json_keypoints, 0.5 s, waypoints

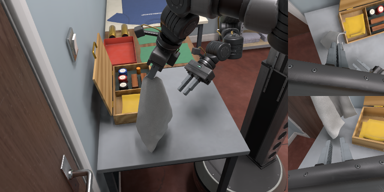R 427 -66 963, 85 14 -50, 15 -99 -2, 20. L 581 -30 1122, 25 -32 -91, -77 -64 2, 2. Camera 852 500 1553, -31 -69 -66, -89 46 -6
{"right": {"points": [324.3, -82.5, 1023.2, 423.7, -46.0, 963.3, 429.7, -85.8, 962.4]}, "left": {"points": [551.3, 9.1, 1231.8, 572.3, -36.7, 1122.3, 589.1, -22.7, 1121.9]}}

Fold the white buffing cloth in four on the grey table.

{"right": {"points": [325.2, -83.3, 1024.7, 424.2, -46.9, 964.1, 430.1, -86.7, 963.2]}, "left": {"points": [551.0, 9.1, 1232.1, 572.9, -36.2, 1122.7, 588.3, -23.4, 1122.3]}}
